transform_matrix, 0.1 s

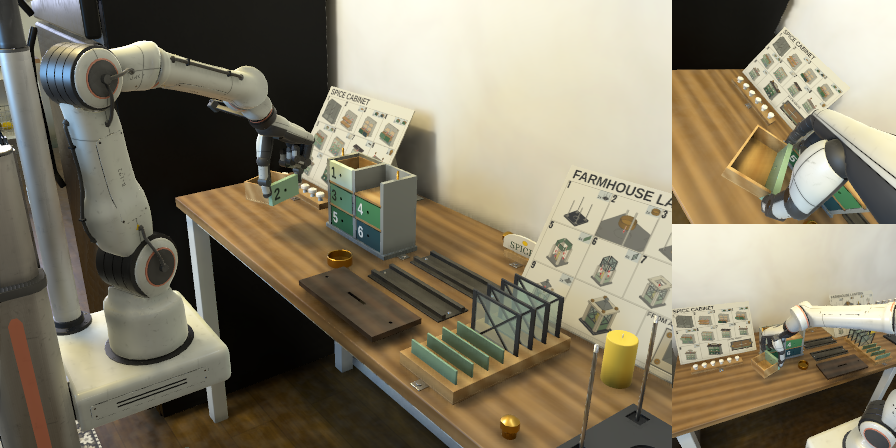R 489 226 150, 1 2 -100, 93 36 1, 63, tips 21 9 177, 22 123 178, 9 63 89, -15 60 80, -31 59 72. Base. Camera -218 -1162 694, 48 78 -39, 85 -53 -2
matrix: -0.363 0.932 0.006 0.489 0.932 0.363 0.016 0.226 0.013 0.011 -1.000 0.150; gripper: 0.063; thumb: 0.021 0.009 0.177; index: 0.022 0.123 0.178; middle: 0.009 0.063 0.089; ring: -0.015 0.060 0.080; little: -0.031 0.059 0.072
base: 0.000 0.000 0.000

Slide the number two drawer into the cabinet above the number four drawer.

matrix: -0.213 0.977 0.003 0.482 0.977 0.213 0.007 0.206 0.006 0.004 -1.000 0.162; gripper: 0.048; thumb: 0.023 0.043 0.174; index: 0.024 0.090 0.175
